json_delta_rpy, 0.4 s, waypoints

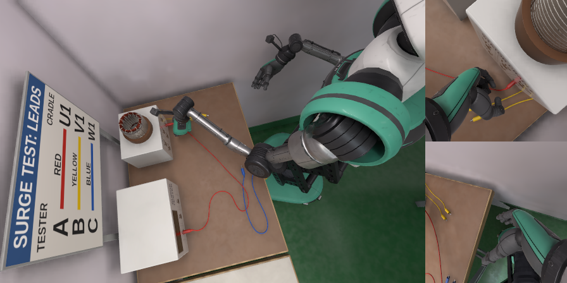R 340 -25 943, -15 85 -51, 64 -31 -71, 96, tips 15 -12 123, 21 106 124, 4 106 125, -13 107 122, -28 104 102. L 538 341 931, 64 -31 -70, 42 -63 65, 14, tips 17 -26 106, 17 -67 108, 7 -44 74, -10 -40 66, -22 -39 59. Base. Camera 97 510 1751, 28 -22 -93, -77 -63 -9

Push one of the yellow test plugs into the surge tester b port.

{"right": {"position": {"x": 0.5, "y": 0.4, "z": -0.2}}, "left": {"position": {"x": -10.0, "y": -11.6, "z": 12.5}, "rotation": {"roll": 7.0, "pitch": 3.6, "yaw": -30.6}, "thumb": {"thumb_x": -0.1, "thumb_y": 0.7, "thumb_z": -0.3}, "index": {"index_x": 0.0, "index_y": 0.1, "index_z": 0.0}, "middle": {"middle_x": 0.0, "middle_y": 0.0, "middle_z": 0.1}, "ring": {"ring_x": -0.1, "ring_y": 0.0, "ring_z": -0.7}, "little": {"little_x": 0.2, "little_y": 0.1, "little_z": 0.2}}, "base": {"forward": -0.1, "left": -0.1, "turn_left": 0.0}}
